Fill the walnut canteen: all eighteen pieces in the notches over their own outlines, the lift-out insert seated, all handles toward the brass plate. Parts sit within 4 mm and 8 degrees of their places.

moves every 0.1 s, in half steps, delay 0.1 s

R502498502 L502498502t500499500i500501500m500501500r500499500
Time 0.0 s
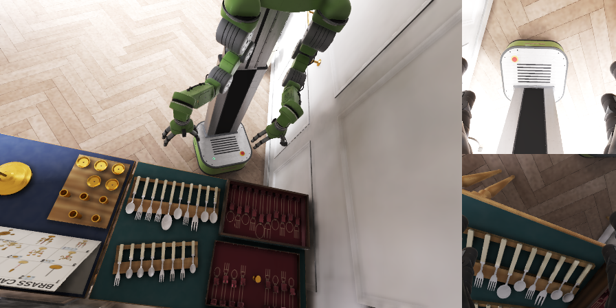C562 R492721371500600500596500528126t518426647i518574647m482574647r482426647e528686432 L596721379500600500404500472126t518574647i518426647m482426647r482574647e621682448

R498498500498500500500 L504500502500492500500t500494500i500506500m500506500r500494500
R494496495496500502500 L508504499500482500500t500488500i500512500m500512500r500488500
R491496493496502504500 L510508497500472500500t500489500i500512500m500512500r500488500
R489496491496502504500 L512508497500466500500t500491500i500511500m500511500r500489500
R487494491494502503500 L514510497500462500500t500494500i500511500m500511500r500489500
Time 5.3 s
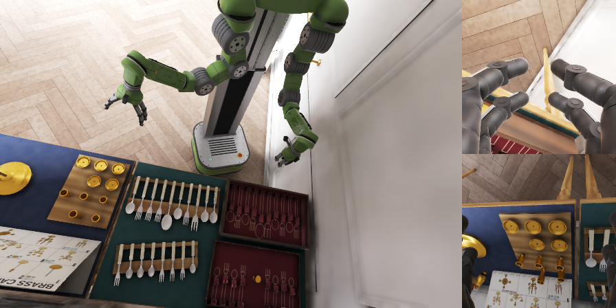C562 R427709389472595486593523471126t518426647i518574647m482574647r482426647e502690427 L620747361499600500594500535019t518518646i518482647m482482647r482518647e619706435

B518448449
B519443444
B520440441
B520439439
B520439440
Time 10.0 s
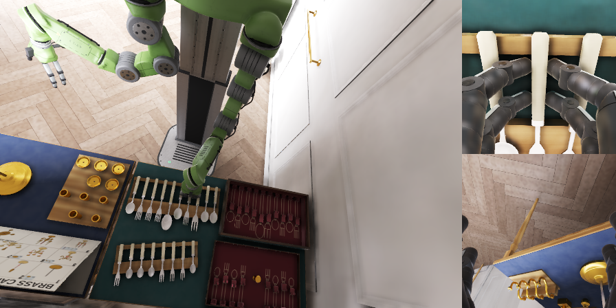C562 R346710429469595498573523435126t518426647i518574647m482574647r482426647e431690433 L509770321500600500600500492011t518514647i518486647m482487648r482513648e541711391

Lt500488494i500517492m500516492r500484492
L502496500m500516492r500483492
L502488500m500516493r500484493
L504476500
L514462501
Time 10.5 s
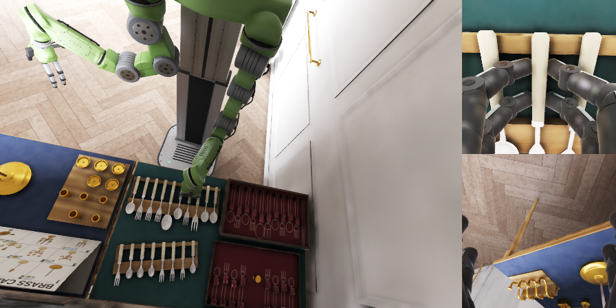C562 R346710429469595498573523435126t518426647i518574647m482574647r482426647e431690433 L509769321500600500600500492008t518512646i518488646m482488646r482512646e541711391

L532452499498500498500
L561452495499500494500
L585456492501502494500
L601464489501502494500
L610472488501502492500
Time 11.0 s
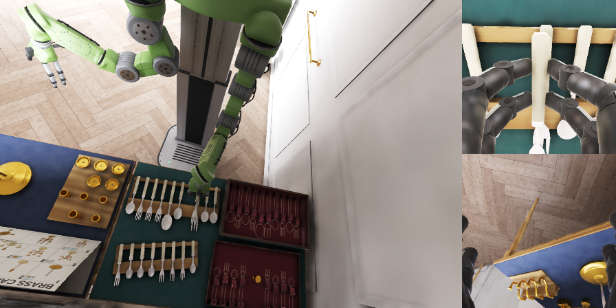C562 R346710429469595498573523435126t518426647i518574647m482574647r482426647e431690433 L522757320502600499600498491008t518512646i518488646m482488646r482512646e545709393

L614480488499500490500
L616484488499500490500
L615488490499502492500
L615492490499502490500
L616494488499502490500
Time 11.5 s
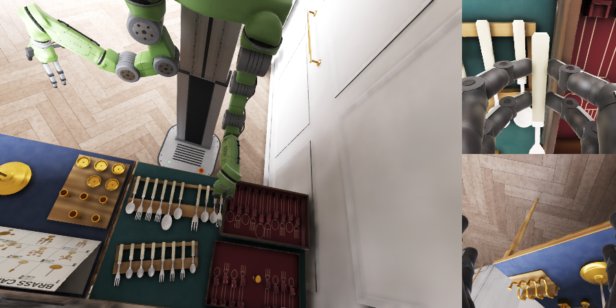C562 R346710429469595498573523435126t518426647i518574647m482574647r482426647e431690433 L549753318508600498599492490008t518512646i518488646m482488646r482512646e550708394

L616496488499502490500
L618496489499502490500
L616498488499502488500
L616500488499502488500
L616500488499502490500
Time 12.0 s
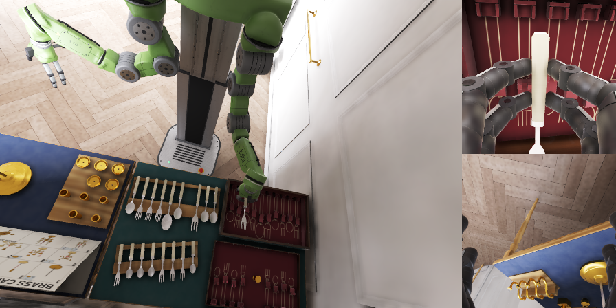C562 R346710429469595498573523435126t518426647i518574647m482574647r482426647e431690433 L581752315517599497598483488008t518512646i518488646m482488646r482512646e557707389

L615502490499500490500
L615504490499500490500
L615506490497502490500
L616508488497502490500
L616510488499502490500
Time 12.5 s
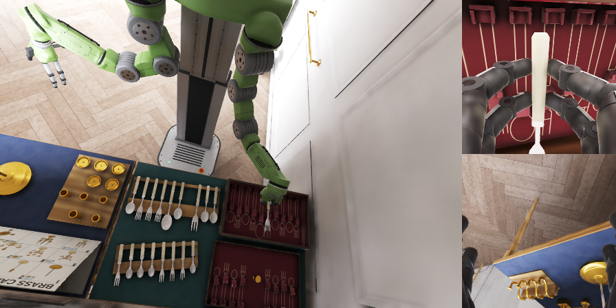C562 R346710429469595498573523435126t518426647i518574647m482574647r482426647e431690433 L611753312524597497596476487008t518512646i518488646m482488646r482512646e566705383

L614510488499502490500
L613514490497502490500
L611518490497502492500
L601520491499502492500
L587522492499500492500
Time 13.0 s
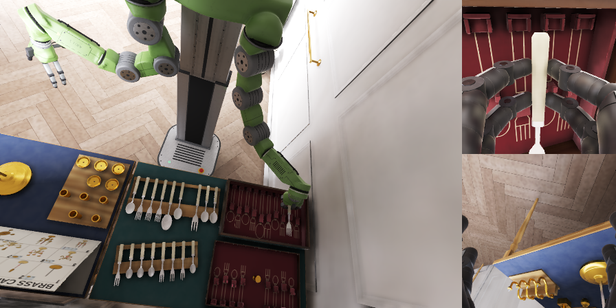C562 R346710429469595498573523435126t518426647i518574647m482574647r482426647e431690433 L638757310530595496594470486008t518512646i518488646m482488646r482512646e576701376

L563526494497500492500
L541526496
L518516500
hold
hold
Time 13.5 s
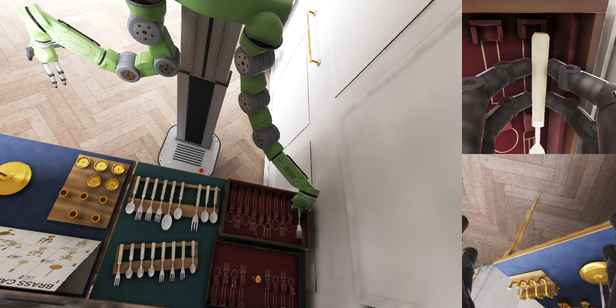C562 R346709429469595498573523435126t518426647i518574647m482574647r482426647e431690433 L653763308534594495593466486008t518512646i518488646m482488646r482512646e584697372

hold
hold
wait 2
L498498500
hold
hold
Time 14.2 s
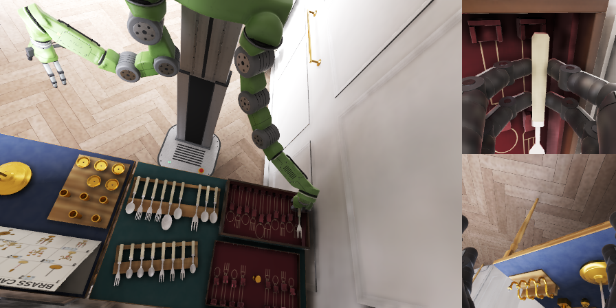C562 R346710429469595498573523435126t518426647i518574647m482574647r482426647e431690433 L652763308534594495593465486008t518512646i518488646m482488646r482512646e584697372

hold
L501502506500500498500
L501506508
L501512508500500498500
L500514504
L500514502
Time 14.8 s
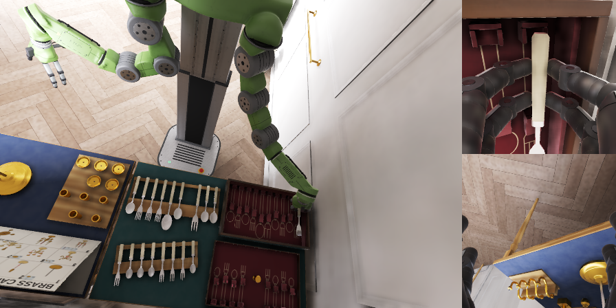C562 R346710429469595498573523435126t518426647i518574647m482574647r482426647e431690433 L653765309535593495592464486008t518512646i518488646m482488646r482512646e583698373

L500510500
hold
hold
hold
L500502502
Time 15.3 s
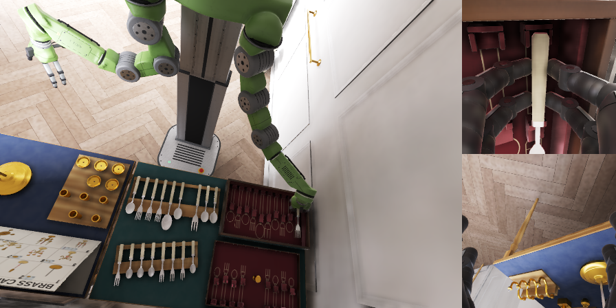C562 R346710429469595498573523435126t518426647i518574647m482574647r482426647e431690433 L653767309536593495592464486008t518512646i518488646m482488646r482512646e583698372

hold
L500492502
L500482504
L500482502
hold
hold
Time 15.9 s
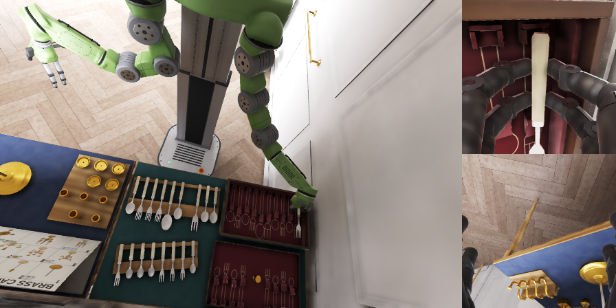C562 R346710429469595498573523435126t518426647i518574647m482574647r482426647e431690433 L652765309536593495592464486008t518512646i518488646m482488646r482512646e583698373

hold
L502504502
L502508502
L502512502
L500512502
hold
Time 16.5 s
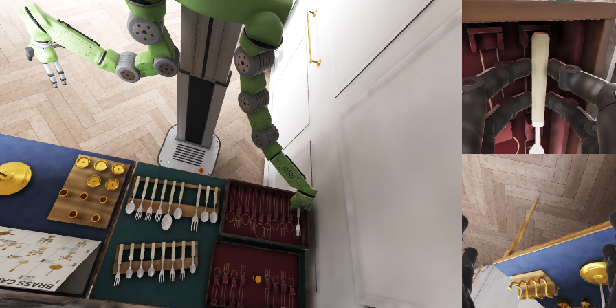C562 R346710429469595498573523435126t518426647i518574647m482574647r482426647e431690433 L653767309536593495592464486008t518512646i518488646m482488646r482512646e584698372

hold
hold
hold
Lt500495498i500508497m500508497r500492497
Lt500499500i500501500m500501500r500500501
Lt500501500i500499500m500499500r500501500
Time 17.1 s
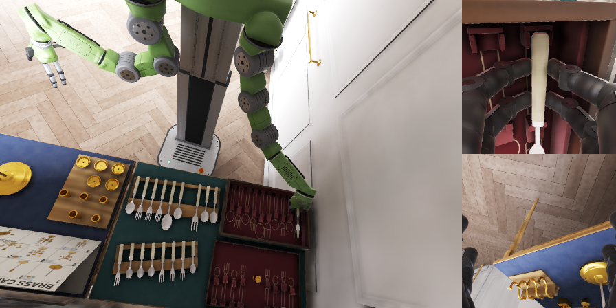C562 R346710429469595498573523435126t518426647i518574647m482574647r482426647e431690433 L653767309536593495592464486010t518513646i518487646m482487647r482513647e583698373

Lt500502500i500499500m500499500r500502500
Lt500502499i500498499m500498499r500502499
hold
Lt500501500r500503500
hold
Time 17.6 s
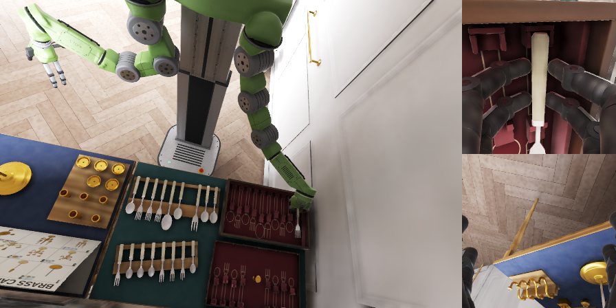C562 R346710429469595498573523435126t518426647i518574647m482574647r482426647e431690433 L652767309536593495592464486014t518515646i518485646m482485646r482513646e583698373

L500496502
L496484502r500503500
L482470504500498504500t500499500r500503500
L463460505500498504500t500499500m500499500r500501500
L441460509501500506500t500501501i500499501m500499501
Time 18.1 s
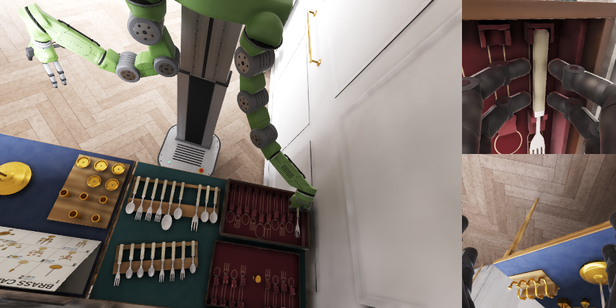C562 R346709429469595498573523435126t518426647i518574647m482574647r482426647e431690433 L650763309535594495593465487015t518515646i518484646m482485646r482517646e582699374

L419458509501500506500
L403458511501498508500
L392462512501498508500t500501500
L390470512503498508500
L386478512503498510500
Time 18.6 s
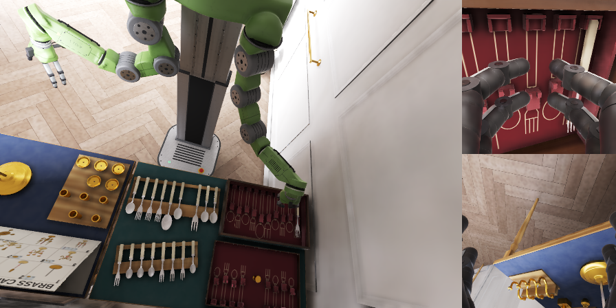C562 R346710429469595498573523435126t518426647i518574647m482574647r482426647e431690433 L627753311530595495595470487017t518517647i518483647m482484647r482517646e572703380

L386482512503498512500
L386486514503498512500
L384490514503498512500
L384494514501498512500
L384496514501498512500
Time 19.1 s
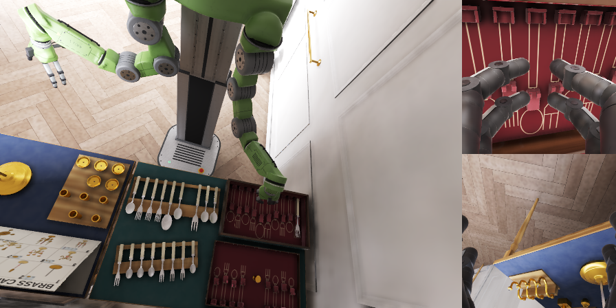C562 R346710429469595498573523435126t518426647i518574647m482574647r482426647e431690433 L594749314520598497597479489018t518517647i518483647m482484647r482517646e559706388

L384500514503498512500
L384504512503498512500
L386506512503498512500
L386510514503498512500
L386514514501498512500
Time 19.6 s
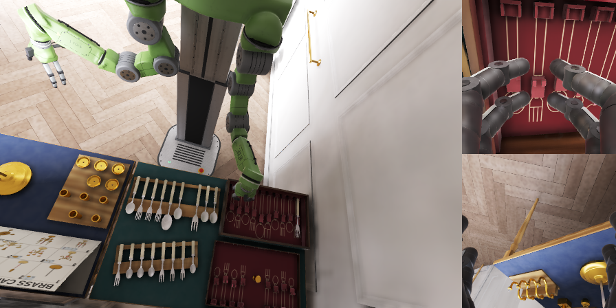C562 R346710429469595498573523435126t518426647i518574647m482574647r482426647e431690433 L564750316512599499599488490018t518517647i518483647m482484647r482517646e553707392

L386518514501498512500
L388524514501498510500
L396532513501498510500
L411538510501500510500
L433540508501500510500
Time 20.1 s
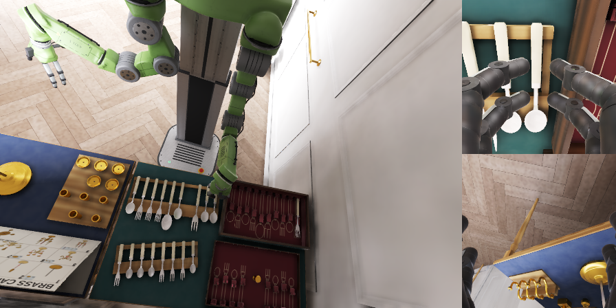C562 R346710429469595498573523435126t518426647i518574647m482574647r482426647e431690433 L538756319505600500600495492018t518517647i518483647m482484647r482517646e548709393

L457542506501498508500
L480532504
L494516503500500504500
hold
hold
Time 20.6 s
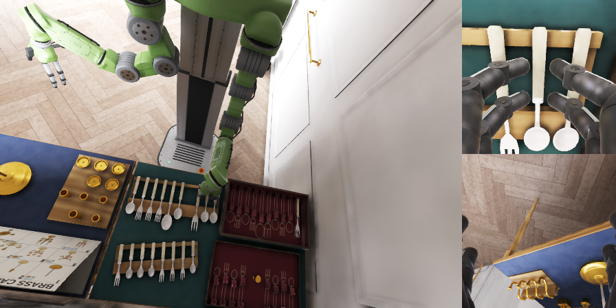C562 R346710429469595498573523435126t518426647i518574647m482574647r482426647e431690433 L530764319500600501600500492018t518517647i518483647m482484647r482517646e547711394

hold
hold
hold
L504500500
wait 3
L500514500498500500500
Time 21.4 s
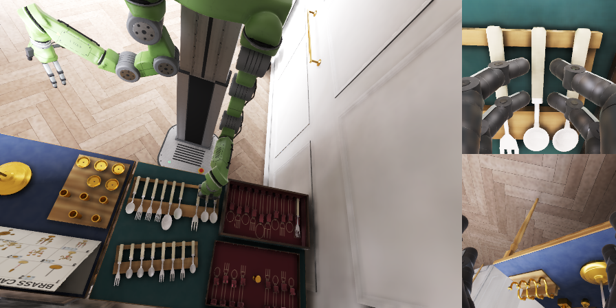C562 R346710429469595498573523435126t518426647i518574647m482574647r482426647e431690433 L530764319500600501600500492018t518517647i518483647m482484647r482517646e547711394

L498528502
L500530502
L502520502
L502510502
hold
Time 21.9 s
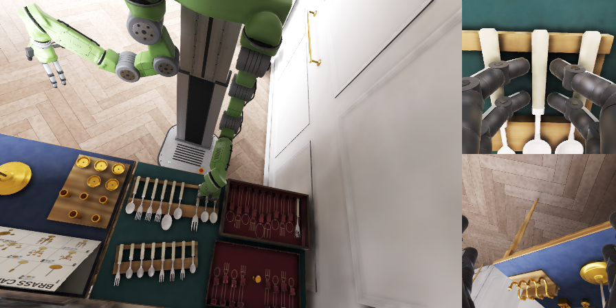C562 R346710429469595498573523435126t518426647i518574647m482574647r482426647e431690433 L530769319500600500600500492018t518517647i518483647m482484647r482517646e547712394

hold
hold
Lt500495500i500505500m500506500r500496501
hold
Lt500495500i500506500m500506500r500496500
Lt500499500i500501500m500501500r500494500
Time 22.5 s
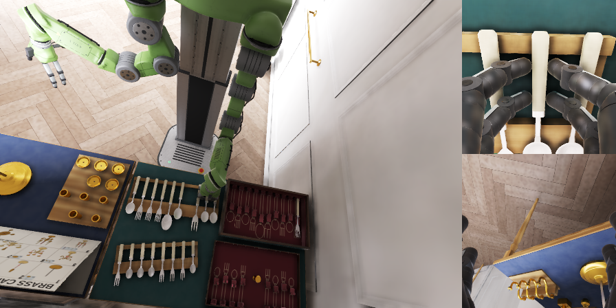C562 R346710429469595498573523435126t518426647i518574647m482574647r482426647e431690433 L530770319500600500600500492011t518514647i518486647m482487647r482514647e547712395

Lt500496499i500506498m500506498r500494498
Lt500492496i500512494m500512494r500489495
Lt500487494i500518492m500519491r500484492
Lr500484492
L502492500
L502482500
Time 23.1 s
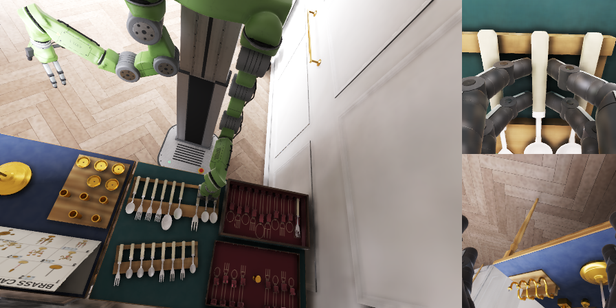C562 R346710429469595498573523435126t518426647i518574647m482574647r482426647e431690433 L530770319500600500600500492008t518512646i518488646m482489646r482512646e547712395

L510470501
L522458500
L543446496
L561436494500502500500
L579436493
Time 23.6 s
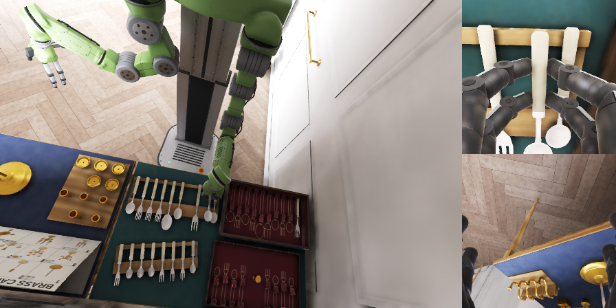C562 R346710429469595498573523435126t518426647i518574647m482574647r482426647e431690433 L536760319500600499600500492008t518512646i518488646m482489646r482512646e549710394

L591444492
L601456491
L607466490
L609478490500502498500
L611486490
